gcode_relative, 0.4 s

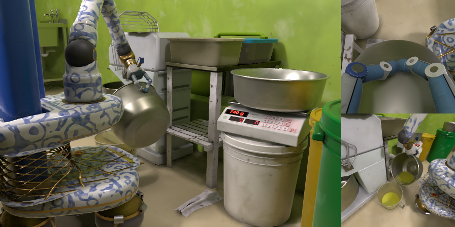R 386 53 510, -4 -70 -71, -85 40 -35, 0, tips 0 -7 141, 6 2 142, -9 4 147. Camera -414 -1027 769, 64 72 -26, 75 -66 1

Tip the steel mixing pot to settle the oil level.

G91 G1 X7.3 Y-45.0 Z-34.0 A0.0 B0.0 C0.0 S11.3
